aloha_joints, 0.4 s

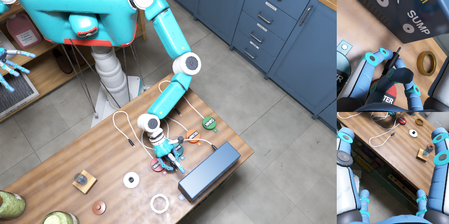R joints 38 54 -11 131 94 -71 111, 387 -142 328, 24 81 -54, 78 -49 -39, 126, tips 0 -73 123, 72 0 123, 0 72 123, -72 0 123. L joints 41 43 -42 79 11 -76 -98, 618 425 58, 56 48 -67, 49 46 74, 66, tips 0 97 106, 9 0 125, 0 17 79, -11 0 125. Torso joints 469. Base. Camera 885 437 1086, -44 -4 -90, -8 100 -1
[0.716, 0.746, -0.733, 1.384, 0.184, -1.327, -1.717, 0.52, 0.000, 0.097, 0.106, 0.009, 0.000, 0.125, 0.000, 0.017, 0.079, -0.011, 0.000, 0.125, 0.663, 0.941, -0.184, 2.278, 1.639, -1.240, 1.938, 1.00, 0.000, -0.073, 0.123, 0.072, 0.000, 0.123, 0.000, 0.072, 0.123, -0.072, 0.000, 0.123, 0.469, 0.000, 0.000, 0.000]

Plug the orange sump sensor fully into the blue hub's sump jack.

[0.724, 0.746, -0.731, 1.361, 0.193, -1.316, -1.727, 0.52, 0.000, 0.098, 0.106, -0.005, 0.000, 0.117, 0.000, 0.017, 0.079, 0.003, 0.000, 0.118, 0.663, 0.941, -0.184, 2.277, 1.639, -1.240, 1.937, 1.00, 0.000, -0.073, 0.123, 0.072, 0.000, 0.123, 0.000, 0.072, 0.123, -0.072, 0.000, 0.123, 0.469, 0.000, 0.000, 0.000]
